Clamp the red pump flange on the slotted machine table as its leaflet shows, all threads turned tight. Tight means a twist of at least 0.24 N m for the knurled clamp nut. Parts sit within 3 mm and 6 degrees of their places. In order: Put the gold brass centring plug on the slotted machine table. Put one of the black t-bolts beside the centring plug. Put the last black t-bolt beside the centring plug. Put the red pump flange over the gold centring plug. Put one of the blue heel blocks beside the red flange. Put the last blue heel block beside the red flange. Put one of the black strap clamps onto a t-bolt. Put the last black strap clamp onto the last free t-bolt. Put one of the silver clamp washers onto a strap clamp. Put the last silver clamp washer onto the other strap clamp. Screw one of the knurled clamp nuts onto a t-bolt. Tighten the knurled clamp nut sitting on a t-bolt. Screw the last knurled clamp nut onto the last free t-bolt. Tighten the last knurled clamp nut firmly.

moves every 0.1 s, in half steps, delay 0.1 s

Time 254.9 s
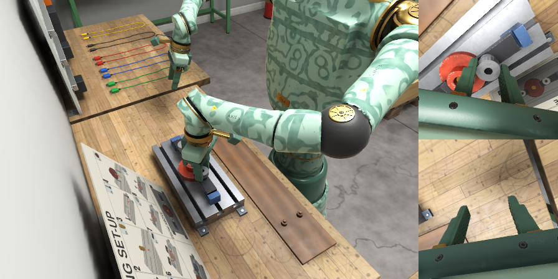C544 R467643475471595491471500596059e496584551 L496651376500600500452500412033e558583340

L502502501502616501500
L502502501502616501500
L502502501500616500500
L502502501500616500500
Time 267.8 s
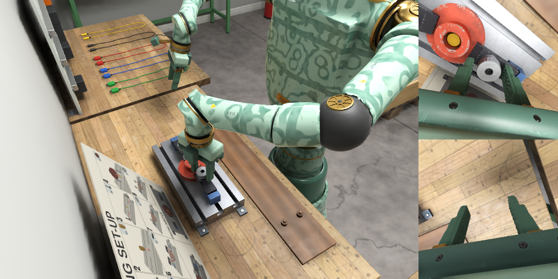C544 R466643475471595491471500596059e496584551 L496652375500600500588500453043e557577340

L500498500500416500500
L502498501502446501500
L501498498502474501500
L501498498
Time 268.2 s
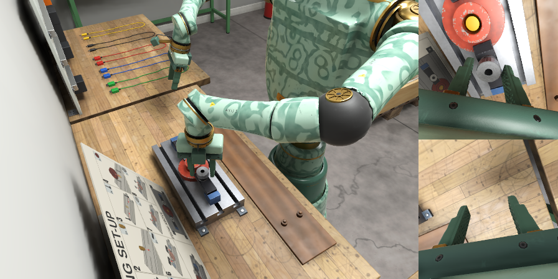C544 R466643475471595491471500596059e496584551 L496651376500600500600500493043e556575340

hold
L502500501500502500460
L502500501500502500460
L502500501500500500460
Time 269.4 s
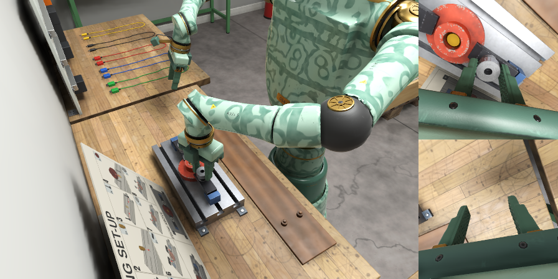C544 R467643475471595491471500596059e496584551 L496651375500600501570500428033e557579340

L500500500499614502500
L500500500499614502500
L500500500500614500500
L500500500500614500500
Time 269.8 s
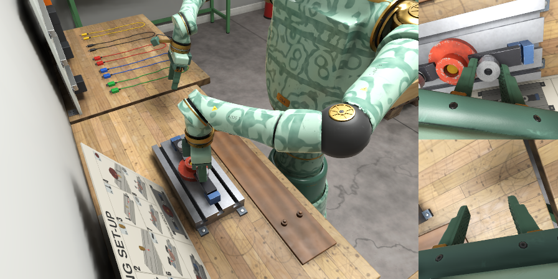C544 R467643475471595491471500596059e496584551 L496651376500600500496500400033e558582340

L500500500500614500500
L500500500499614502500
L499500502499614502500
L499500502499614502500
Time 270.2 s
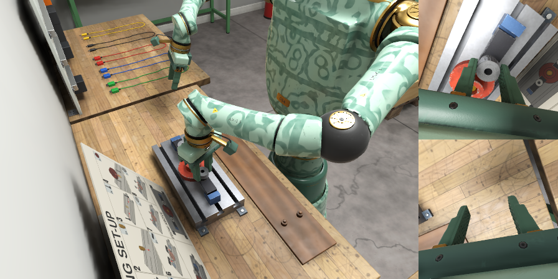C544 R467643475471595491471500596059e496584551 L496651375500600500424500435033e559586341

L499500502500614500500
L500500500500614500500
L500500500502614501500
L500500500501614503500
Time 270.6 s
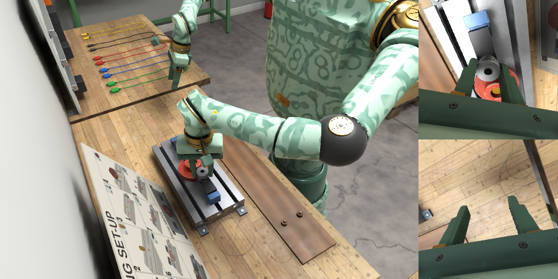C544 R466643475471595491471500596059e496584551 L496651376501600500401501511033e560589341

L499498502501614503500
L499498502499614502500
L499498502500614500500
L499500502502614501500
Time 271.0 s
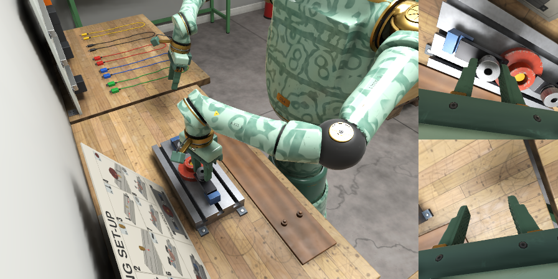C544 R467643475471595491471500596059e496584551 L496651376501600500449501586033e560593342

L500500500502614501500
L502500501502614501500
L501498503502614501500
L501498503500604500500
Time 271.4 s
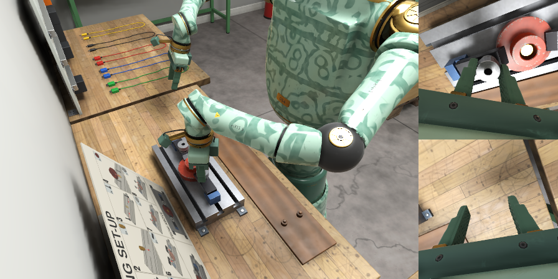C544 R466643475471595491471500596059e496584551 L496652375500600500517500598033e561595343

L499498502500584500500
L500498500502554501500
L500498500502526501500
hold
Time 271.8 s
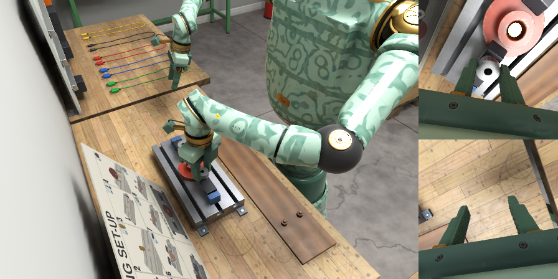C544 R467643475471595491471500596059e496584551 L496651376500600500564500577033e561597344

hold
L502498501500500500510
hold
hold
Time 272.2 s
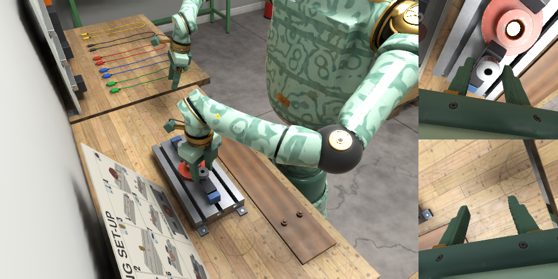C544 R466643475471595491471500596059e496584551 L496651376500600500565500576043e561597344

hold
L500500500500494500500
L500500500500476500500
L500500500500452500500
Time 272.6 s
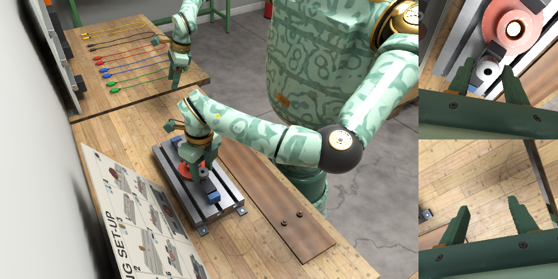C544 R467643475471595491471500596059e496584551 L496651376500600500563500578043e561597344

L500500500500424500500
L500498500500402500500
L503498499500392500500
L503500499500392500500
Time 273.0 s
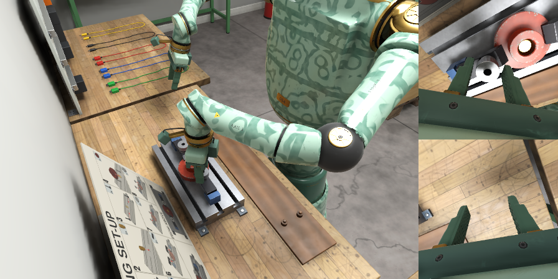C544 R466643475471595491471500596059e496584551 L496651376500600500510500599043e561596343

L500500500500392500500
L500500500500392500500
L502498501500392500500
L502498501500390500500
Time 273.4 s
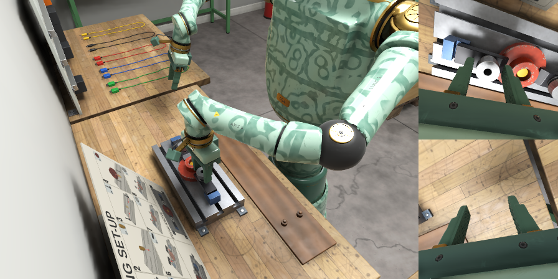C544 R466643475471595491471500596059e496584551 L496652375500600500438500578043e561593342

L502498501500390500500
L500498500500392500500
L500500500500392500500
L500500500500392500500
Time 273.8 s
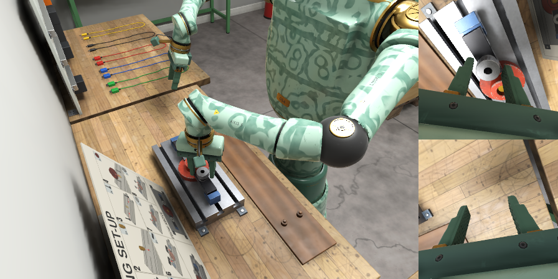C544 R466643475471595491471500596059e496584551 L496651376500600500401500511043e560590341

L500498500500392500500
L502498501500392500500
L502500501500392500500
L502500501500390500500
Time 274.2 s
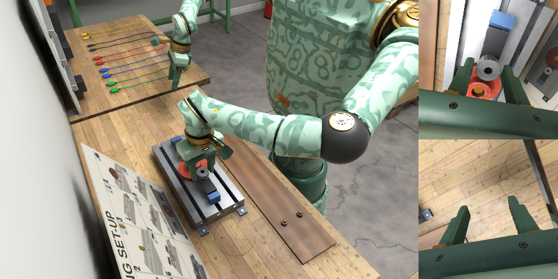C544 R466643475471595491471500596059e496584551 L496652376500600500421500438043e559587341

L500498500500390500500
L500498500502392501500
L501500498502392501500
L503500499500392500500
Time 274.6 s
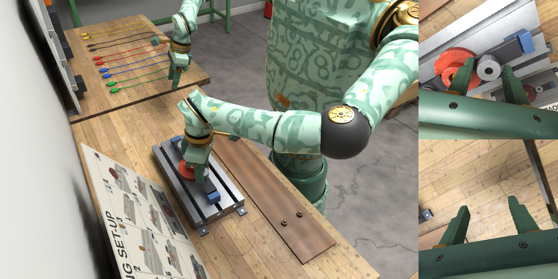C544 R466643475471595491471500596059e496584551 L496652376499600500498500400043e559583340

L502498501501392498500
L501498503500392500500
L500498500500392500500
L500500500500392500500
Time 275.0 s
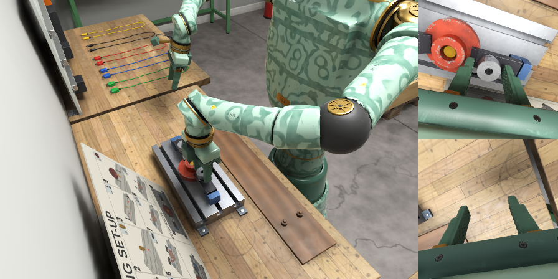C544 R466643475471595491471500596059e496584551 L496652376500600500561500421043e558580340

L501498498502390501500
L502500501500394500500
L502500501500410500500
L500498500500434500500
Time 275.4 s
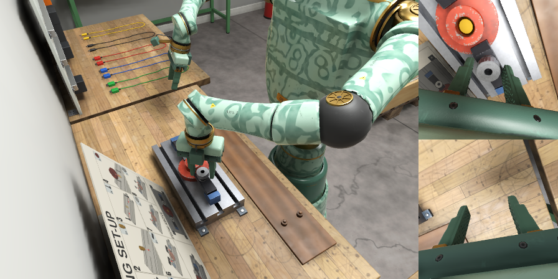C544 R467643475471595491471500596059e496584551 L496652376500600500599500484043e557577340

L501498498500462500500
hold
hold
L502500501500502500460
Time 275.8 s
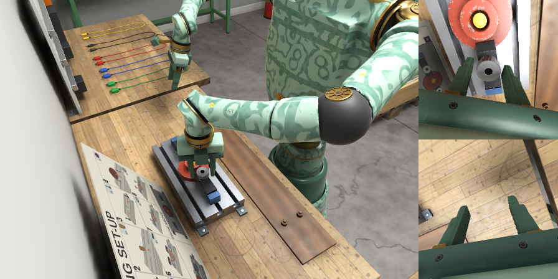C544 R467643475471595491471500596059e496584551 L496652375500600500600500508043e556575341

L502500501500500500460
L500500500500500500467
hold
L502500501500504500500
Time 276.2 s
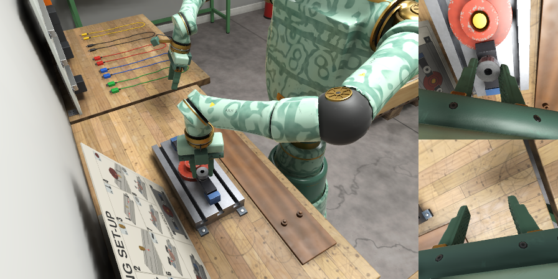C544 R467643475471595491471500596059e496584551 L496652375500600500600500508032e556575341

L502500501500524500500
L502500501500550500500
L500500500500578500500
L500500500500596500500
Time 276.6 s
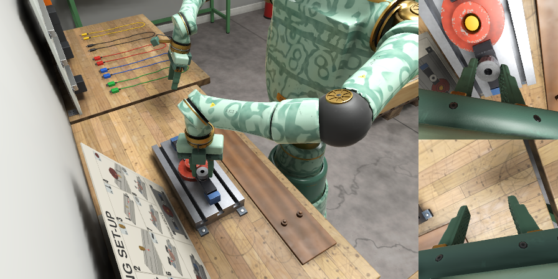C544 R466643475471595491471500596059e496584551 L496652376500600500599500484032e557576340

L500500500500606500500
L500500500500608500500
L500500500500608500500
L500500500500608500500
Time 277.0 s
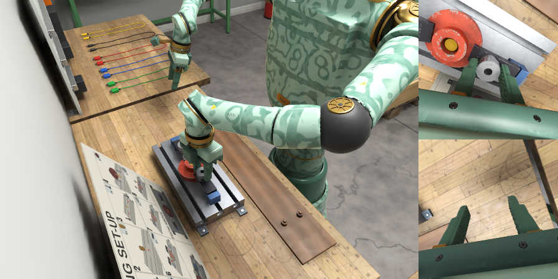C544 R467643475471595491471500596059e496584551 L496652376500600500553500415032e558580340

L500500500500608500500
L500500500500608500500
L500500500500608500500
L500500500500610500500
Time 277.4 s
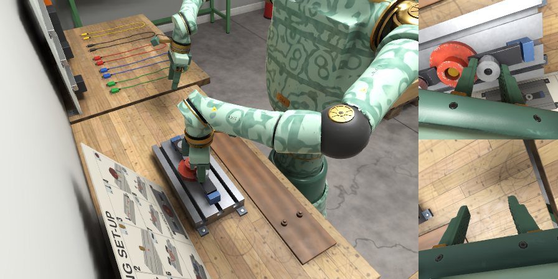C544 R467643475471595491471500596059e496584551 L496652376500600500478500402032e559584340

L500500500499610502500
L500500500499610502500
L500498500500608500500
L500498500500608500500
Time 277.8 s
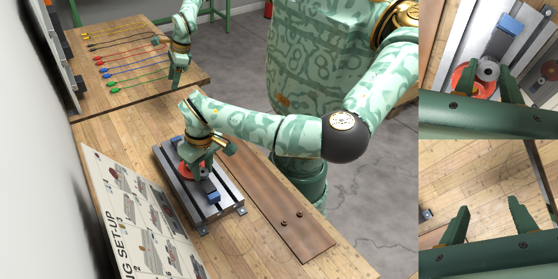C544 R467643475471595491471500596059e496584551 L496652375500600500416501446032e559587341

L499498502499608502500
L500500500501608503500
L500500500502610501500
L499498502500610500500
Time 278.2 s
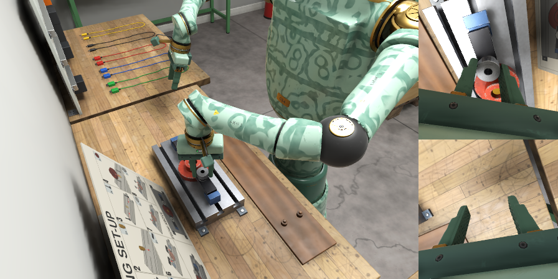C544 R467643475471595491471500596059e496584551 L496652375500600501401500511032e560590341

L499498502499608502500
L499498502501608503500
L500498500502608501500
L502500501502610501500
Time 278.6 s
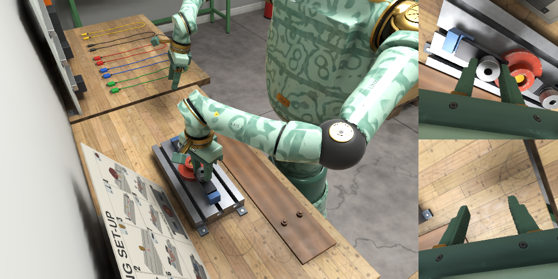C544 R467643475471595491471500596059e496584551 L496652375500600500437500578032e561592342

L502500501500610500500
L502500501500608500500
L502498501500608500500
L500498500502606501500
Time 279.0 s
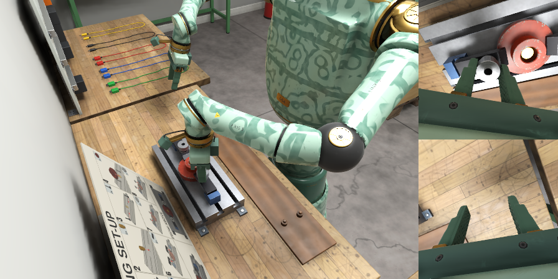C544 R466643475471595491471500596059e496584551 L496652376500600500510500600032e561595343

L500498500500590500500
L502498501500568500500
L502498501500538500500
hold
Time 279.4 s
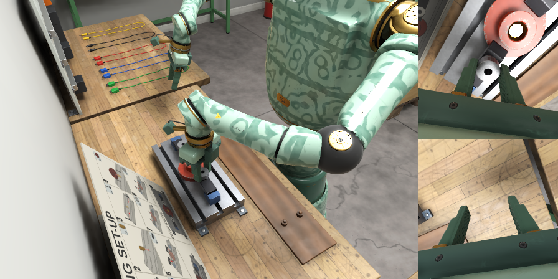C544 R466643475471595491471500596059e496584551 L496652376500600500563500578032e562597344

hold
hold
L500498500500500500510
hold
hold
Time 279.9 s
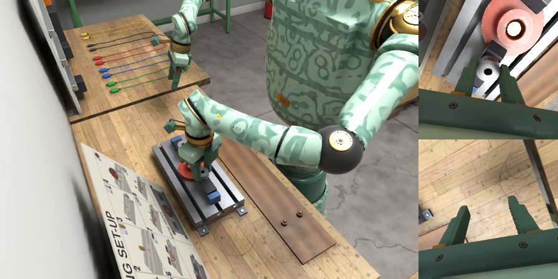C544 R466643475471595491471500596059e496584551 L496652376500600500565500576041e562598344

L502500501
L502500501500486500500
L502500501500462500500
L500500500500434500500
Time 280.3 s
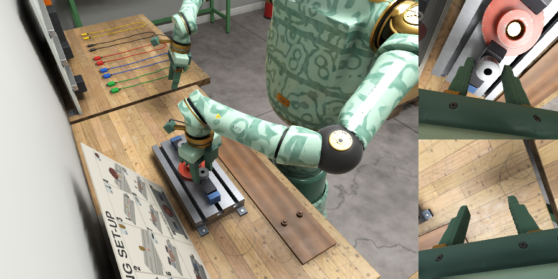C544 R466643475471595491471500596059e496584551 L496652376500600500559500580042e562597344

L500498500500408500500
L500498500500394500500
L503500499500388500500
L501500498500386500500
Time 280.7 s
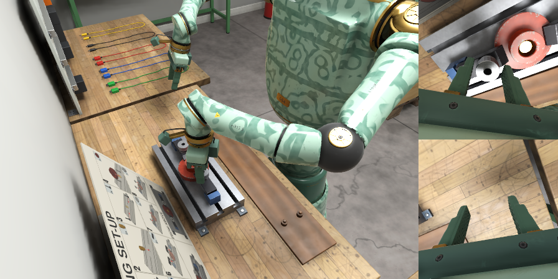C544 R466643475471595491471500596059e496584551 L496652376500600500497500600042e561595343

L500498500500388500500
L500498500500388500500
L502498501500386500500
L502500501500386500500
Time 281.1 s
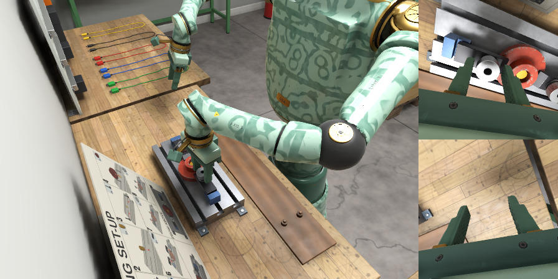C544 R466643475471595491471500596059e496584551 L496652375500600500426500567042e560592342

L502500501500388500500
L500498500500388500500
L500498500500386500500
L500500500500386500500
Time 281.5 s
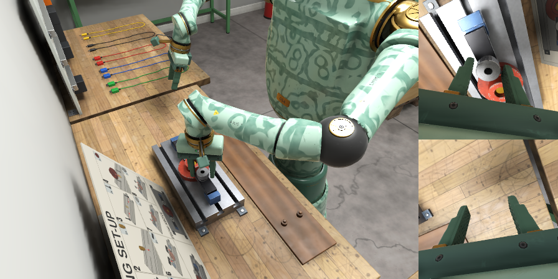C544 R466643475471595491471500596059e496584551 L496652376500600500400500502042e560589341

L502500501500388500500
L502498501500388500500
L500498500500386500500
L500500500500386500500
